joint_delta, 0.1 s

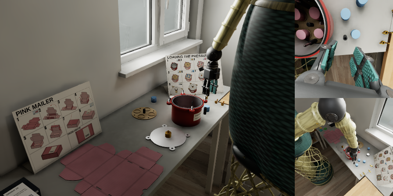R joints 124 24 6 112 -62 -21 43, 649 -328 167, 1 1 -100, -1 -100 -1, 44. Torso joints 838. Base. Camera -343 757 810, 76 -49 -44, -54 -84 0

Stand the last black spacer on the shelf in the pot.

R488502502494489505456499 B500500500
